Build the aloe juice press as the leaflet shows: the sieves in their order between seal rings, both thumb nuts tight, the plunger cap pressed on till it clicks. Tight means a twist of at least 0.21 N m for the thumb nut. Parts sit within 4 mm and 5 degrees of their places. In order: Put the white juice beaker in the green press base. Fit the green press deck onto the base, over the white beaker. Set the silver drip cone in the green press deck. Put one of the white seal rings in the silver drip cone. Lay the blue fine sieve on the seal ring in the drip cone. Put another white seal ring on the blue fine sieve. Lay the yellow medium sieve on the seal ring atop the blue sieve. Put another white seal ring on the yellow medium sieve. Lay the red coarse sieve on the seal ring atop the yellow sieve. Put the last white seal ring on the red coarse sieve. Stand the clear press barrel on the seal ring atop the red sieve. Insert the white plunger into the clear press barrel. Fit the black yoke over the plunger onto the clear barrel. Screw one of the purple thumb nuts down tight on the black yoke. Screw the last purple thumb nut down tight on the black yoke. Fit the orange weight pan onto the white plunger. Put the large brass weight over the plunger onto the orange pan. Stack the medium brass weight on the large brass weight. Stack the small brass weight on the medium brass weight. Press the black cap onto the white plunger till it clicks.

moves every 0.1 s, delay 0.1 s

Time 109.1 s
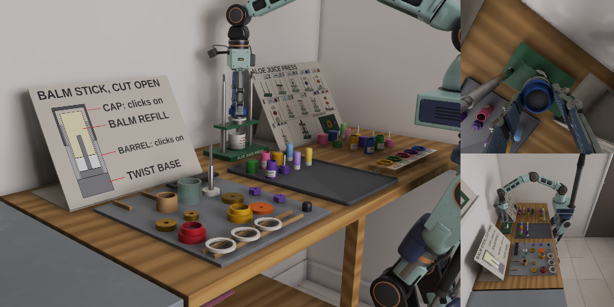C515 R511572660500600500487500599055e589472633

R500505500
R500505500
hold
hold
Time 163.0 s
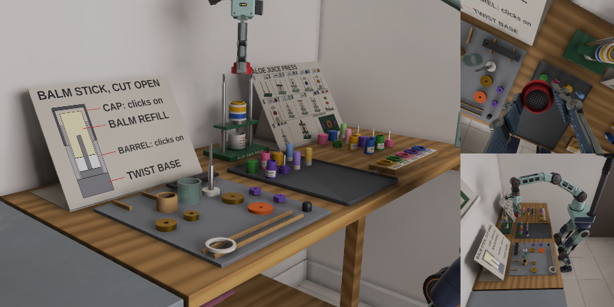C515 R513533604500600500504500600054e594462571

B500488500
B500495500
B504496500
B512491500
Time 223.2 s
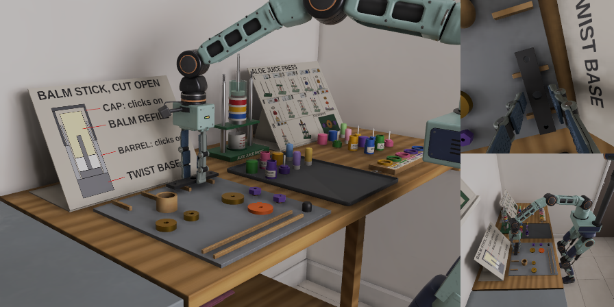C515 R481601574500600500426500568044e556492547

R500500500
hold
R499500499500500500482
R500500500
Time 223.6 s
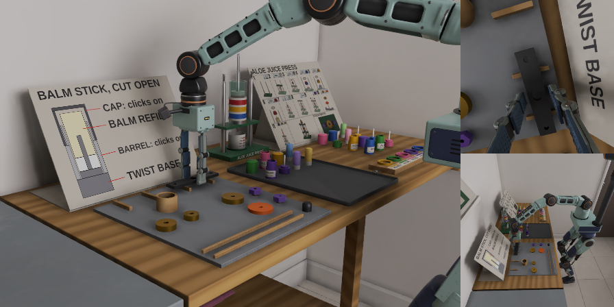C515 R481601574500600500426500568044e556493547

hold
hold
hold
hold
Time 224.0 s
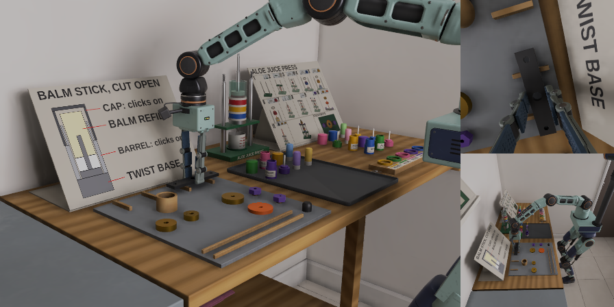C515 R481601574500600500426500568032e556493547

R500498500500500500493
R500492500500500500504
R500485500
R500480500
R500478500
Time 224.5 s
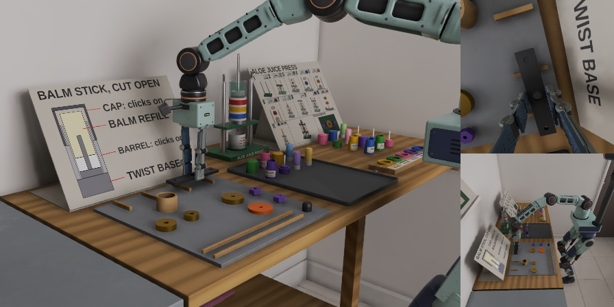C515 R481597574500600500426500568032e557490547

R500482500
R500488499
R500495500
hold
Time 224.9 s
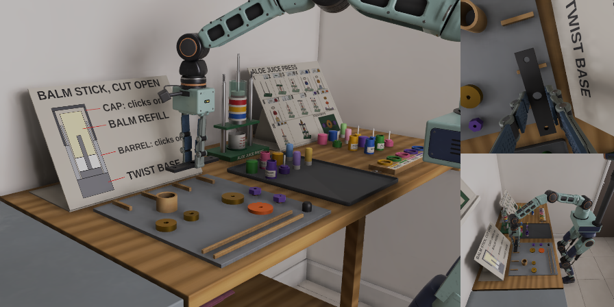C515 R481590574500600500426500568032e558485547

R500500500
hold
R500498500
R500488500
R501476500
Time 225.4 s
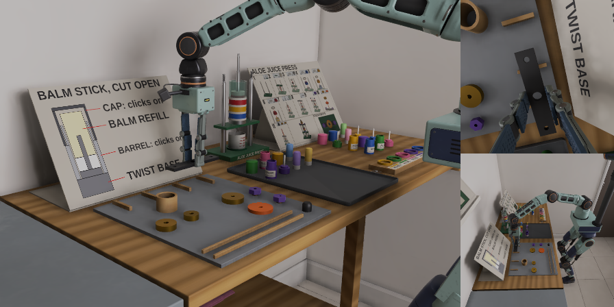C515 R481589574500600500426500568032e558485547

R502462501
R503454501
R503449501
R504448501
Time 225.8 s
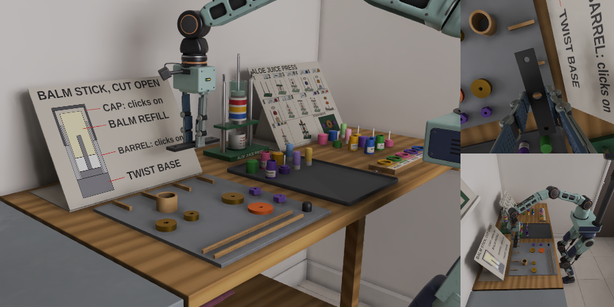C515 R482574574500600500426500568032e561476546

R504448501
R504449501
R504449501
R503449502500501500500
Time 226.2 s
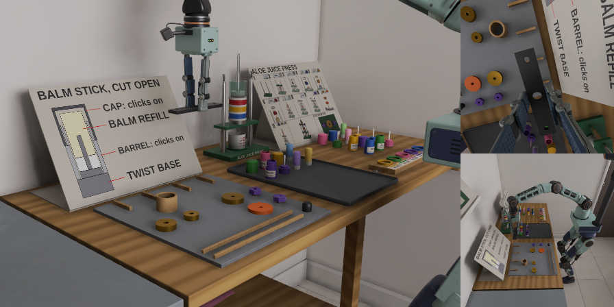C515 R483551574500600500426500568032e565467544

R504449502
R504452501
R503457501
R503467500
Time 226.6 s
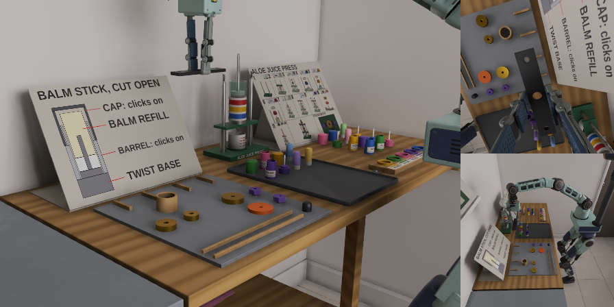C515 R485528575499600501427499568032e567462543

R502481501
R501491501
hold
hold
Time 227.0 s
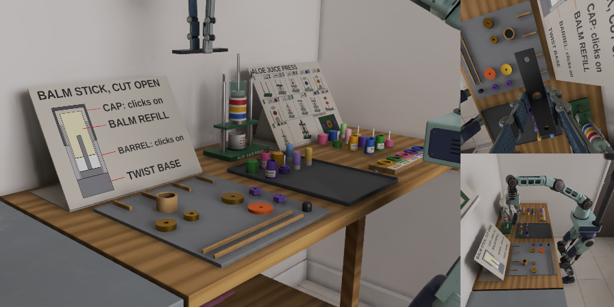C515 R486518576500600500427500568032e566464542

hold
B500498500
B500495500
R501499500 B500490500
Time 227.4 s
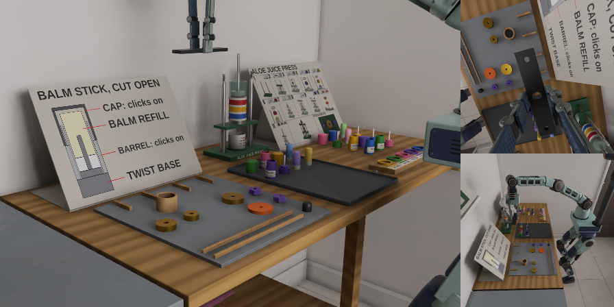C515 R486518576500600500427500568032e566464542

B500484500
B499479500
B499474500
R500500500 B500471500
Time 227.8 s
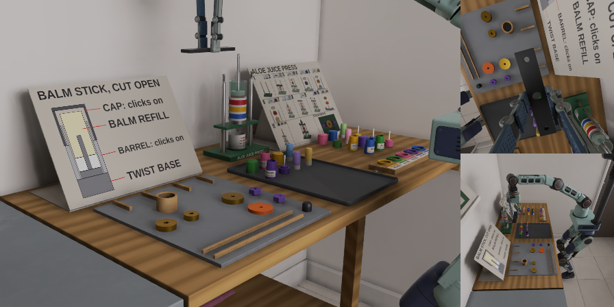C515 R492518581500600500427500568032e571463547

B500468500
B499466500
B499464500
B499465500
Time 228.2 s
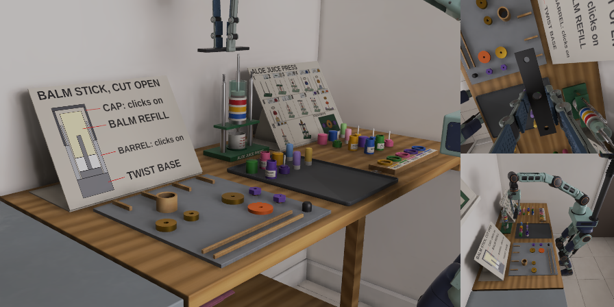C515 R502518592500600500427500568032e580464557

B499465500
B500466500
B500469501
B500472501
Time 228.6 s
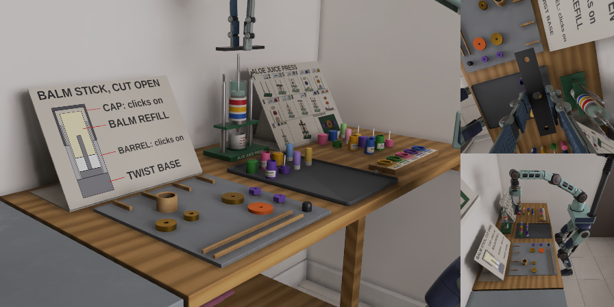C515 R512518603500600500427500568032e591463568

B499475500
B499480500
B500485500
B500490500
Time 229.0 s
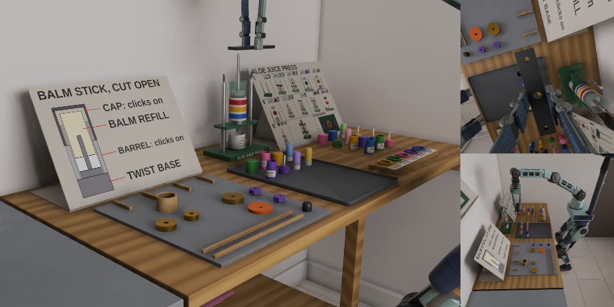C515 R519518610500600500427500568032e599463576

hold
B503497500
B511492500
B521484500
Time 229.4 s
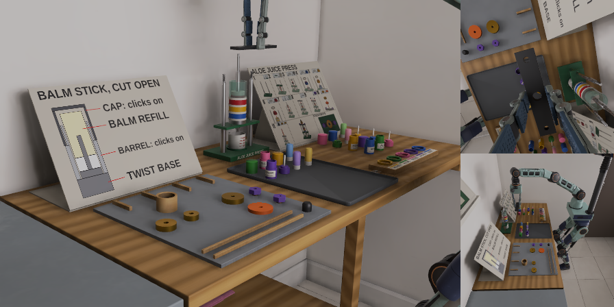C515 R520518612500600501427499568032e600463579

B529477499
B535472499
B539469499
B541467500
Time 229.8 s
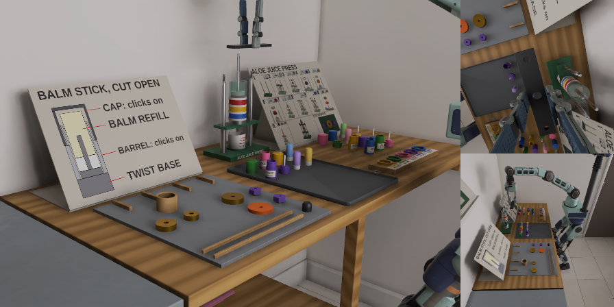C515 R517518630500600501427499568032e598463593

B540468500
B539469499
B534473499
B527479500
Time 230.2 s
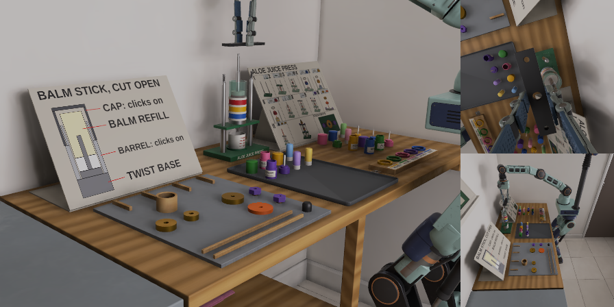C515 R514518652500600500427500569032e594463616

B519485500
B510492500
hold
hold
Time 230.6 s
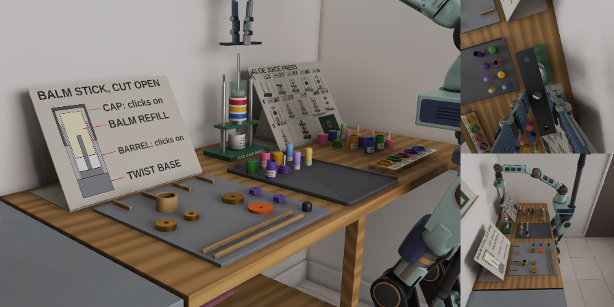C515 R512518662500600500427500568032e593464628

hold
hold
hold
hold
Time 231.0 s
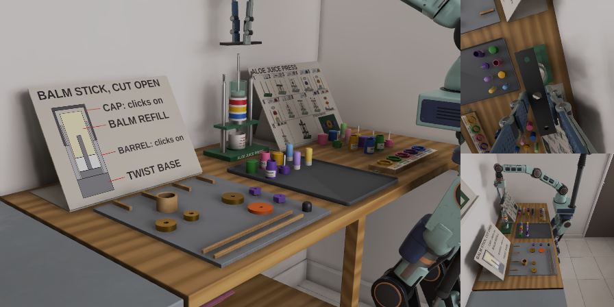C515 R513518661500600500427500568032e593463627

hold
B502503501
B503506501
B503506501
hold
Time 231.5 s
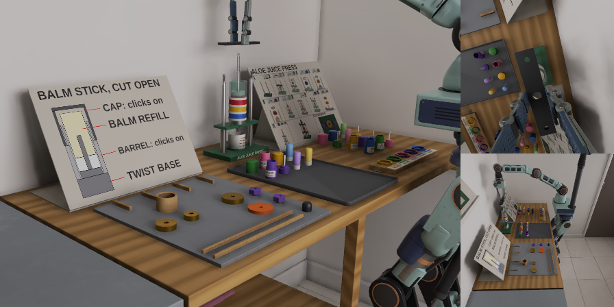C515 R511518660500600500427500568032e591463627

hold
hold
hold
hold
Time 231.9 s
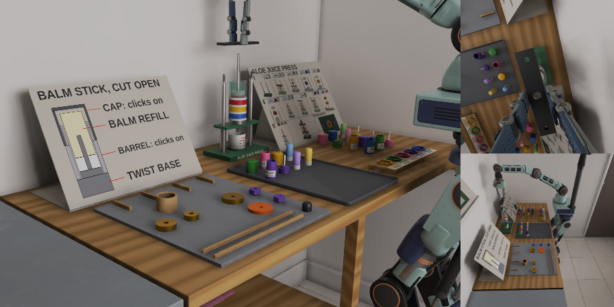C515 R510518660500600500427500568032e591463626

R500505500
R501510501
R500510501
R500507500
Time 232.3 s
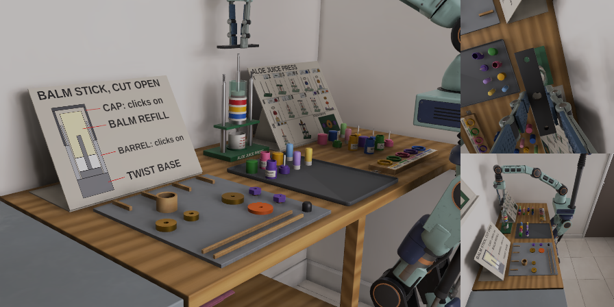C515 R511521660500600500427500568032e591463627

R500504500
hold
hold
R501505501
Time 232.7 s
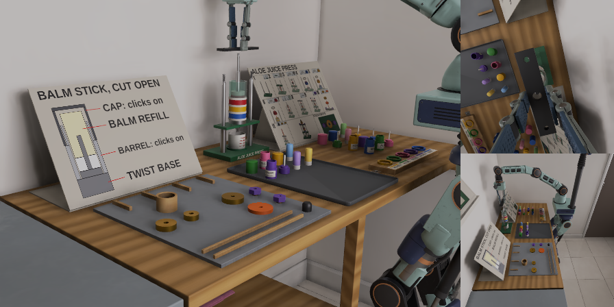C515 R510522660500600500427500568032e592462627

R501512501
R500519500
R500523500
R500524500
